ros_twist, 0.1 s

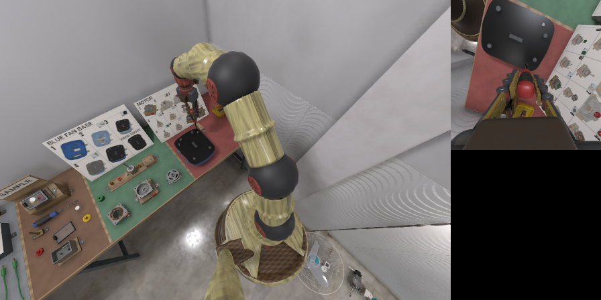R 674 153 1055, 0 0 -100, 68 74 0, 28. Camera 42 172 1704, 47 -16 -87, -32 -95 0

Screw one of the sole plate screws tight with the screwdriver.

twist: {linear: {x: 0.000, y: 0.006, z: -0.002}, angular: {x: 0.01, y: -0.04, z: 0.02}}
gripper: {position: 0.000}
